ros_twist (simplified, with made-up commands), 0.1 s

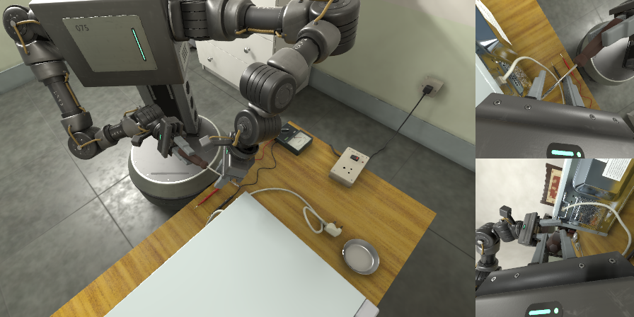R 419 228 257, 73 68 1, 32 -33 -89, 22. L 478 317 243, 5 -47 -88, -100 -3 -4, 36. Camera 821 406 801, -58 -6 -81, -3 100 -6

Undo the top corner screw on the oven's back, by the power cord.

right_twist: {linear: {x: 0.000, y: 0.000, z: 0.000}, angular: {x: 0.00, y: 0.00, z: 0.00}}
right_gripper: {position: 0.000}
left_twist: {linear: {x: 0.021, y: -0.016, z: 0.013}, angular: {x: 0.10, y: -0.05, z: -0.19}}
left_gripper: {position: 0.035}
